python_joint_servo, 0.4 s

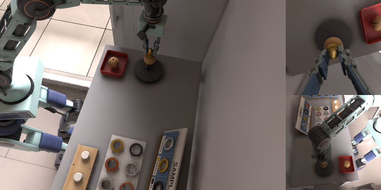R joints -6 36 10 72 -6 72 -55, 598 127 172, 0 1 -100, -94 33 0, 24. Torso joints 332. Camera 512 -493 952, 5 46 -89, 100 -6 2
arm.servo_j([-0.112, 0.630, 0.170, 1.263, -0.100, 1.255, -0.953])
arm.gripper.move(0.024)
torso.move(0.332)

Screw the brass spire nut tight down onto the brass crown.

arm.servo_j([-0.221, 0.626, -0.001, 1.260, -0.003, 1.260, -0.184])
arm.gripper.move(0.000)
